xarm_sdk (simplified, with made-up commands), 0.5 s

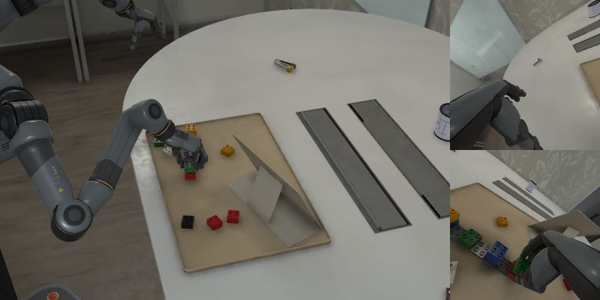R 415 -460 1118, 1 -1 -100, 68 -73 1, 25, tips 17 26 123, 25 67 125, 6 68 124, -14 43 56. L 601 -83 1312, 0 0 -100, -100 0 0, 96, tips 17 13 122, 29 -106 123, 6 -107 125, -18 -107 121. Camera -498 -1458 2225, 57 54 -62, 68 -73 0
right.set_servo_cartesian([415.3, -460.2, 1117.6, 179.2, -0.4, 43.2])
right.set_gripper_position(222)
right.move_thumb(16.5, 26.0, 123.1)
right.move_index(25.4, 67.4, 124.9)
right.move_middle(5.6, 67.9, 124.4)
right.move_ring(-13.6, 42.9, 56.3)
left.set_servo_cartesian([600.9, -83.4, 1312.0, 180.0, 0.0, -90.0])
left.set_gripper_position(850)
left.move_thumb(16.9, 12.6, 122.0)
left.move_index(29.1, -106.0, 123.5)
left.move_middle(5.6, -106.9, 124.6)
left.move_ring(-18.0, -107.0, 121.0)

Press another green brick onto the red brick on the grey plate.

right.set_servo_cartesian([416.0, -461.2, 1113.3, 179.1, -0.4, 43.2])
right.set_gripper_position(94)
right.move_thumb(21.7, 62.8, 107.4)
right.move_index(23.3, 46.1, 117.8)
right.move_middle(5.6, 49.9, 116.4)
right.move_ring(-13.4, 43.0, 56.3)
left.set_servo_cartesian([600.9, -83.2, 1312.0, 180.0, 0.0, -90.1])
